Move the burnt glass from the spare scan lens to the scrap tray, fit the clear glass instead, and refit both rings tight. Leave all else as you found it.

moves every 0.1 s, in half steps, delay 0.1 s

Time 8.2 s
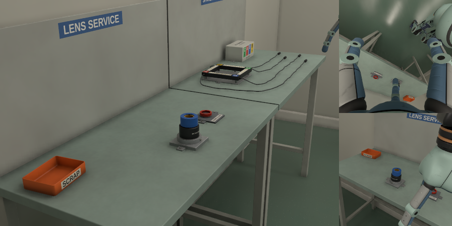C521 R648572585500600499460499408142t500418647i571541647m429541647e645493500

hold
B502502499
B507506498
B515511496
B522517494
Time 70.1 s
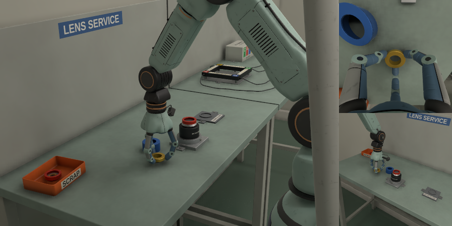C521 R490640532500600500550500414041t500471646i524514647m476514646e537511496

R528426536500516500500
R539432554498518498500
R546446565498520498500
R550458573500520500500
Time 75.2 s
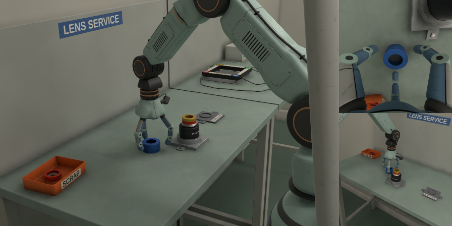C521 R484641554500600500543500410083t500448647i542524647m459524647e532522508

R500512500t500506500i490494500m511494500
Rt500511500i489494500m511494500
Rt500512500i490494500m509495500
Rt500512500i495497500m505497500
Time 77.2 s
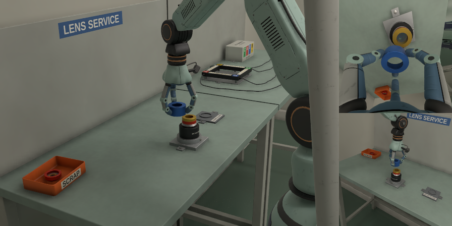C521 R508615564500600500522500402051t500465645i530516646m471515646e549507502

R537512516500508498500
R514510507
R504502502502502500500
hold
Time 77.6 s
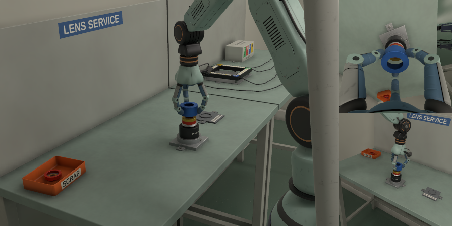C521 R515617567500600500516500401051t500465645i530516646m471515646e552507503

hold
hold
R500510500
R500520498
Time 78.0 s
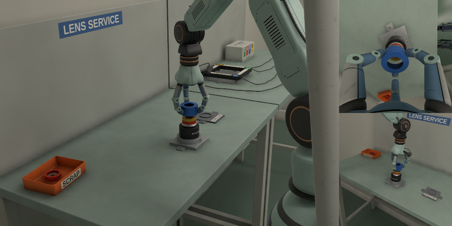C521 R515617567500600500516500401051t500465645i530516646m471515646e552506503

R500526498i458479473m541479473
R500526500
R500524500
R500520500
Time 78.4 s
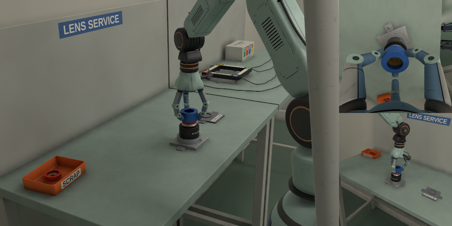C521 R516623566500600500516500401051t500465645i530516646m471516646e550508506

R500516500
R500512500
R500508500
hold
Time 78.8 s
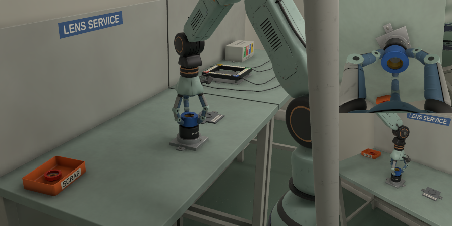C521 R515626566500600500516500401051t500465645i529516646m471516646e550509507

hold
R500502500500524500500
R500502500500550500500
R500502502500576500500
R498502502500596502500
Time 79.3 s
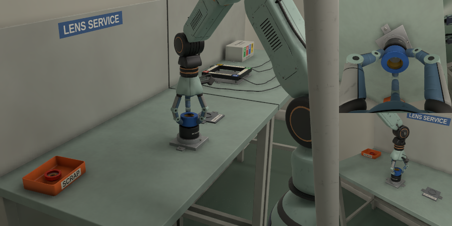C521 R515626566500600500491500400051t500465645i529516646m471516646e550510507

R500502500500604502500
R500502500500604500500
R500502502500604500500
R500500502500602500500
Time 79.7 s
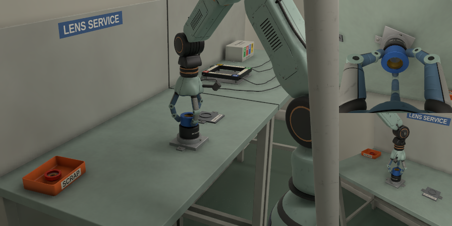C521 R515626566500600500430500429051t500465645i530516646m471516646e550510507

R500500502500606502500
R500502500500606502500i458480473
R500502500500606500500
R500500500500604500500
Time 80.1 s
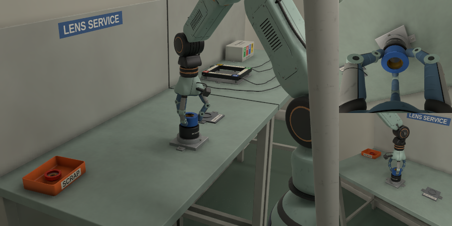C521 R515626567500600500400500509051t500465645i529516646m471516646e549510507

R500500500500604502500
R500500500500602502500
R500500500500602502500
R500500500500606500500
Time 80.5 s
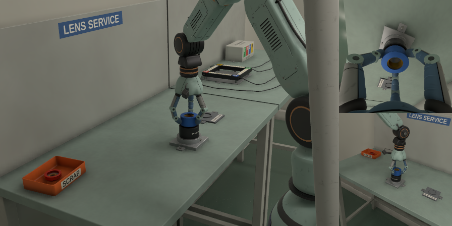C521 R515626567500600500436500576051t500465645i529516646m471516646e550510507

R500500500500606500500
R500500500500604502500
R500500500500604502500
R500500500500606502500
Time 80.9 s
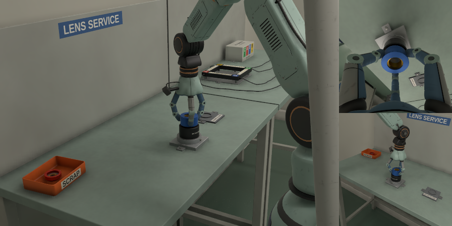C521 R516626567500600500509500600051t500465645i529516646m471516646e550510507

R500500500500604502500
R500500500500604502500
R500500500500604502500
R500500500500604502500
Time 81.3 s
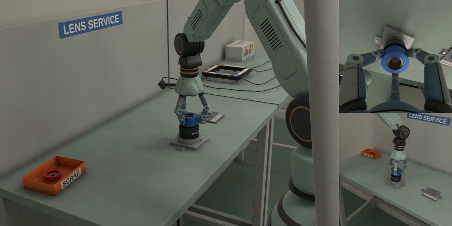C521 R516626567500600500571500570051t500465645i529516646m471516646e550510507

R500500500500606500500
R500500500500600500500
R498500500500584502500
R500500500500562502500
